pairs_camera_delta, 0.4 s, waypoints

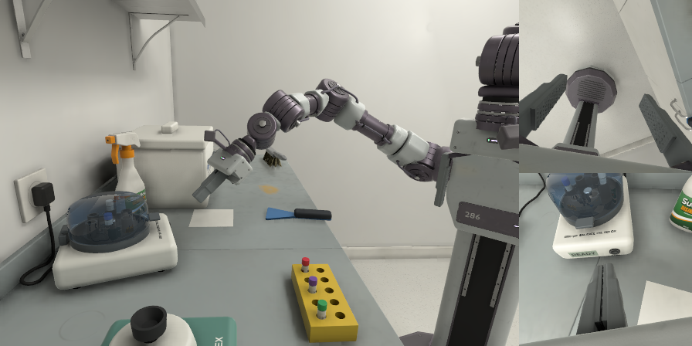R -145 63 685, -66 71 -23, -54 -25 80, 0. L 359 56 505, -2 96 28, -75 -20 62, 104. Camera 348, 3 -96 -28

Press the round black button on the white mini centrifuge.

R: position x=-2 y=+8 z=+1 rotation rx=+0.2 ry=+0.1 rz=-0.7 | L: position x=+0 y=+0 z=+0 rotation rx=+0.0 ry=+0.0 rz=+0.1
